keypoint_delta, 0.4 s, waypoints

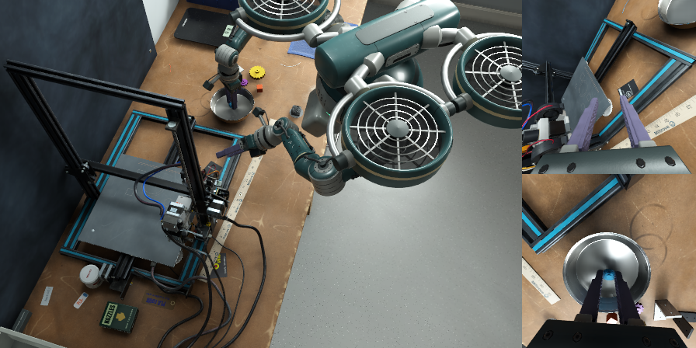R -131 1436 1132, 0 100 0, -55 0 84, 21. L -136 1346 865, -78 62 6, 56 67 48, 40. Camera 1472, -2 86 51, 100 2 0

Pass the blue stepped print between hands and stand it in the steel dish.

R500510500498500504503500496 L500500500
